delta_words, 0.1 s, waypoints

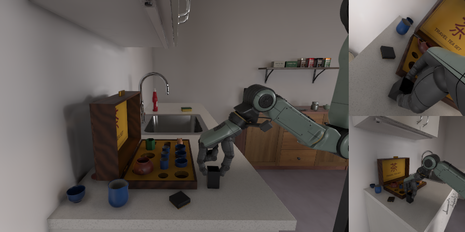R 122 300 514, 0 100 0, -100 0 9, 17, tips 19 31 148, 20 81 150, 8 52 81, -13 49 72. Base. Camera 354, 0 23 97, 100 0 0

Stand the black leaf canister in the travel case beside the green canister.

R up 20 away 1 tipaway 0 close 14t501514497i502486497m500500495r500501497 B500500500
